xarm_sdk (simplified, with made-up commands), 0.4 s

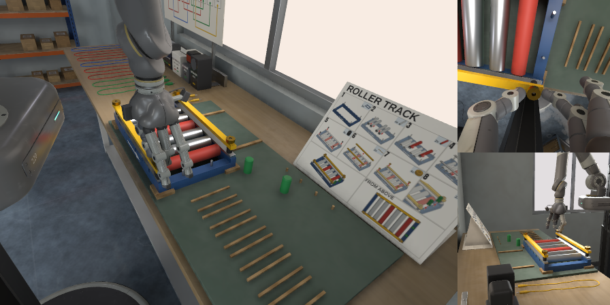R 327 177 946, 0 0 -100, 47 -88 0, 30, tips 0 -28 176, 30 94 177, 0 25 178, -30 94 177. Base. Camera 341 -391 1363, 24 78 -58, 97 -24 8
arm.set_servo_cartesian([327.1, 177.4, 946.3, 179.9, 0.0, 28.2])
arm.set_gripper_position(165)
arm.move_thumb(0.0, -27.7, 175.8)
arm.move_index(30.3, 94.3, 176.6)
arm.move_middle(0.0, 25.2, 178.4)
arm.move_ring(-30.3, 94.2, 176.6)
base.move(0.0, 0.0, 0.0)

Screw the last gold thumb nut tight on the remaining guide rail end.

arm.set_servo_cartesian([326.9, 177.2, 945.2, 179.8, 0.0, 77.4])
arm.set_gripper_position(179)
arm.move_thumb(0.0, -28.7, 175.7)
arm.move_index(30.3, 113.3, 165.7)
arm.move_middle(0.0, 27.2, 178.4)
arm.move_ring(-30.3, 119.3, 161.7)
